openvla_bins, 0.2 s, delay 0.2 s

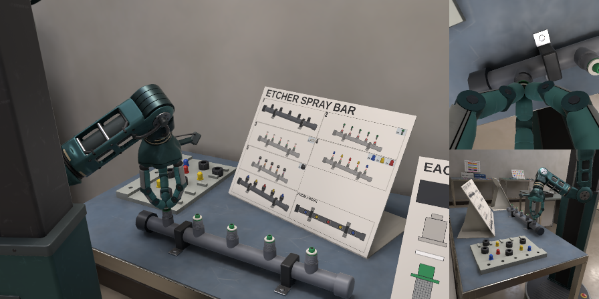R -128 111 979, 6 93 36, 13 36 -93, 3, tips 0 -9 153, 8 5 153, -9 5 153. Base. Camera 556, -6 -93 -37

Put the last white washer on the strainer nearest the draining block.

128 128 128 128 131 129 9 128 122 129 135 132 130 121 132 130 128 128 128
